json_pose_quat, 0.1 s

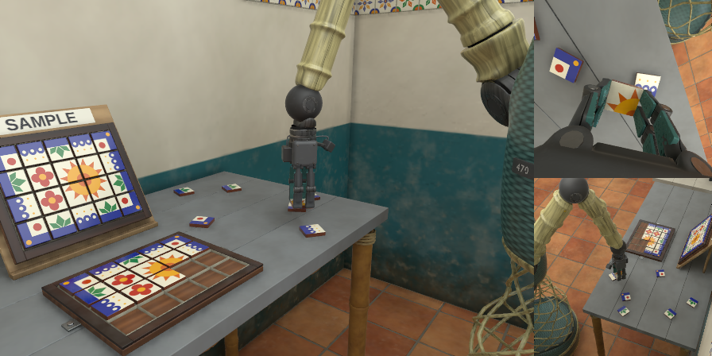R 555 -285 76, 1 1 -100, -1 100 1, 49. Base. Camera 722 671 410, -8 -96 -28, -100 9 -1
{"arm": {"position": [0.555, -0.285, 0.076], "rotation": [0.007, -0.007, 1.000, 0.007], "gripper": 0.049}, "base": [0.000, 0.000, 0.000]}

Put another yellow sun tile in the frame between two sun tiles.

{"arm": {"position": [0.607, -0.240, 0.075], "rotation": [0.012, 0.076, 0.997, 0.019], "gripper": 0.041}}
